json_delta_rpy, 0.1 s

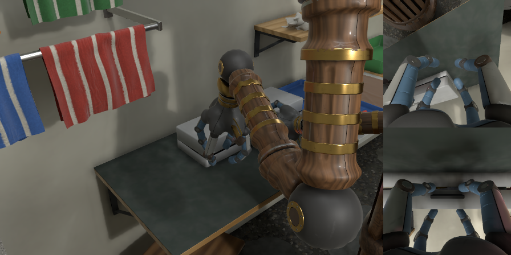R 508 -105 859, 92 0 -40, 28 71 65, 84, tips 0 -52 179, 51 0 179, 0 52 179, -52 0 179. L 387 191 939, 21 0 -98, -34 94 -7, 59, tips 0 40 179, 40 0 179, 0 -39 179, -40 0 178. Base. Camera -262 750 1541, 70 -50 -52, -60 -80 -5

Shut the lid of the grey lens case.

{"right": {"position": {"x": 0.1, "y": 0.0, "z": -1.0}}, "left": {"grip": 0.31}}
